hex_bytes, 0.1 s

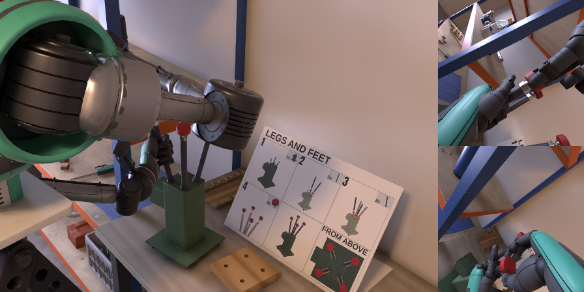R -146 506 1070, 21 98 1, 40 -10 91, 25, tips 12 27 124, 24 66 125, 6 66 125, -10 42 57, -22 41 52. L -82 577 1095, 82 -22 53, 52 -11 -85, 0, tips 62 -98 77, 23 -43 56, 5 -45 53, -13 -44 52, -28 -41 60. Base. Camera 897, 1 48 88, 100 -1 0

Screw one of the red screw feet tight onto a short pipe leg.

800800800800800800E5A7C97AD81380482680D80C82080A80E800803800800800800800800800800800FFF800800800800800800800800800800800800800800800800800800
